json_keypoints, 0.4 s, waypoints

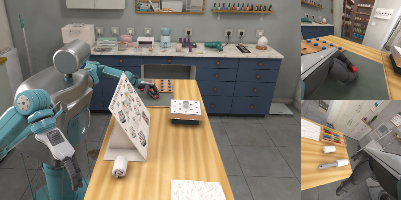R 465 -553 1072, 0 0 -100, 87 -50 0, 96, tips 15 -12 123, 21 106 124, 4 106 125. L 475 464 851, 65 -42 -63, -55 -84 -1, 9, tips 16 -30 124, 15 -63 125, 7 -44 71. Base. Camera 836 -1047 1588, -23 87 -44, 97 26 1
{"right": {"points": [465.4, -552.6, 1192.2, 415.2, -523.6, 1072.1, 515.6, -581.7, 1072.2], "thumb": [15.0, -12.0, 123.1], "index": [21.2, 105.6, 124.3], "middle": [4.0, 106.3, 125.3]}, "left": {"points": [396.2, 514.2, 926.6, 466.7, 451.8, 851.0, 482.3, 475.7, 851.1], "thumb": [15.6, -29.6, 124.0], "index": [15.3, -62.6, 125.2], "middle": [6.6, -43.6, 71.0]}, "base": [0.0, 0.0, 0.000]}

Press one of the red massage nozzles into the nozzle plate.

{"right": {"points": [465.5, -552.5, 1192.2, 415.3, -523.5, 1072.2, 515.7, -581.6, 1072.2]}, "left": {"points": [403.3, 512.3, 940.8, 469.5, 456.4, 857.3, 481.5, 472.4, 858.5], "thumb": [15.7, -33.5, 123.0], "index": [16.0, -58.7, 124.2], "middle": [6.6, -43.7, 66.9]}}
